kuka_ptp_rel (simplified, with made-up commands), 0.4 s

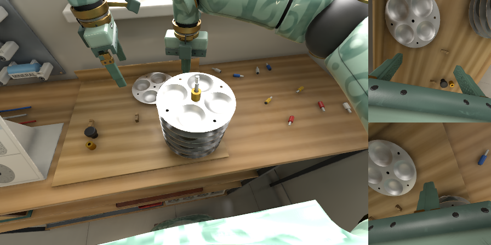R joints 106 19 -90 77 -123 113 36, 577 -85 119, -1 0 -100, -26 -97 0, 0. L joints 122 24 -104 83 141 -100 0, 562 102 170, 0 -8 -100, -100 -5 1, 107. Torso joints 238. Base. Camera 180 -11 438, 54 -9 -84, -17 -99 0

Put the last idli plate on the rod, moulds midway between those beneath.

R: PTP_REL {A1 -4.29, A2 -4.88, A3 -0.84, A4 -8.58, A5 -1.38, A6 -4.22, A7 1.21}
R: GRIP(0.2)
L: PTP_REL {A1 -9.91, A2 -4.82, A3 0.78, A4 -14.37, A5 -7.34, A6 2.24, A7 -10.86}
